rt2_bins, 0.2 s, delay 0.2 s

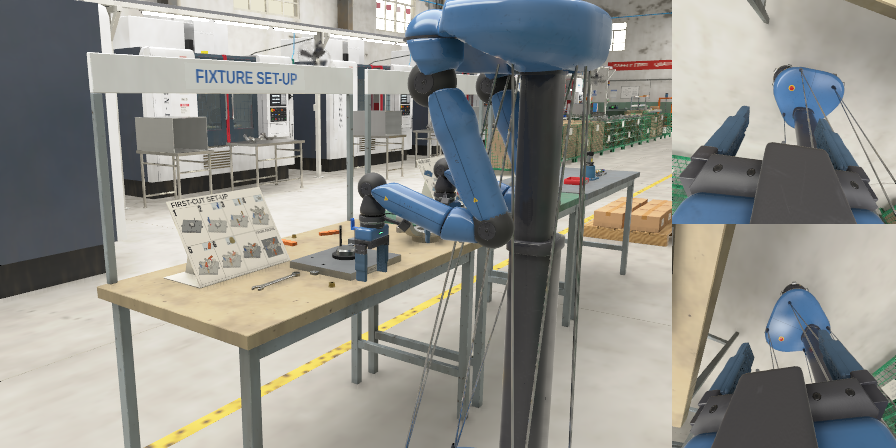R 234 -226 992, 0 0 -100, -82 -57 0, 94. L 235 227 991, 0 0 -100, 0 -100 0, 94. Base. Camera -542 1544 1432, 55 -81 -20, -83 -56 -1

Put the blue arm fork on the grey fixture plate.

0 128 128 128 128 128 128 0 128 128 128 128 128 128 0 133 101 142
